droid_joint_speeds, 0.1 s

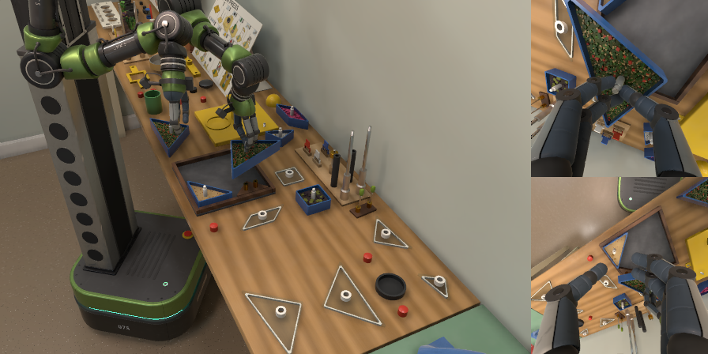R joints -10 -20 132 -40 -107 -104, 330 -242 1062, 0 4 -100, -18 98 4, 32, tips 0 -25 145, 12 24 146, -12 23 147. L joints -40 26 59 -1 -112 -3, 476 -110 937, 16 -14 -98, -72 66 -21, 0, tips 0 8 145, 12 -13 147, -12 0 144. Torso joints 818. Base. Camera 769 -1292 1774, -16 77 -62, 98 20 0

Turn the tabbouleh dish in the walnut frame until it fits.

[0.00, 0.00, 0.00, 0.00, 0.00, 0.00, 0.75, 0.000, 0.000, 0.000, 0.000, 0.000, 0.000, 0.000, 0.000, 0.000, 0.10, -0.07, 0.13, 0.57, 0.00, 0.87, 1.00, 0.000, 0.000, 0.000, 0.000, 0.000, 0.000, 0.000, 0.000, 0.000, 0.000, 0.000, 0.000, 0.00]
